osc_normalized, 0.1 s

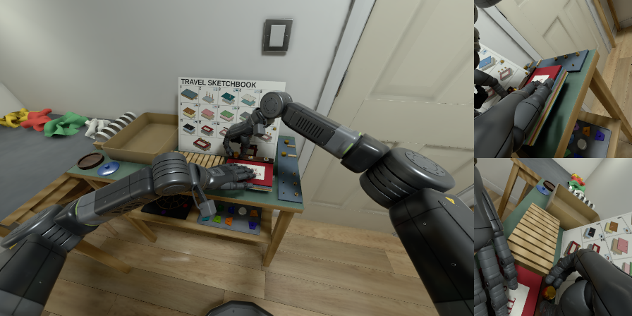R 602 42 878, -1 4 -100, 28 96 4, 25, tips 15 27 124, 23 67 126, 6 67 126, -10 40 66, -22 39 59. L 453 55 832, 9 -8 -99, -67 73 -12, 30, tips 56 -104 75, 27 -143 97, 4 -154 102, -18 -145 98, -40 -123 85. Base. Head 4 33. Camera 172 6 1257, 73 6 -68, 7 -100 -1

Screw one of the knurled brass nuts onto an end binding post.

[-0.001, 0.002, 0.000, 0.006, -0.006, 0.039, 0.47, 0.000, 0.000, 0.000, 0.000, 0.000, 0.000, 0.000, 0.000, 0.000, 0.000, 0.000, 0.000, 0.000, 0.000, 0.000, 0.001, 0.003, -0.001, 0.000, 0.000, 0.000, 0.69, 0.000, 0.000, 0.000, 0.000, 0.000, 0.000, 0.000, 0.000, 0.000, 0.000, 0.000, 0.000, 0.000, 0.000, 0.000, 0.000, 0.000, 0.000, 0.000, 0.000]
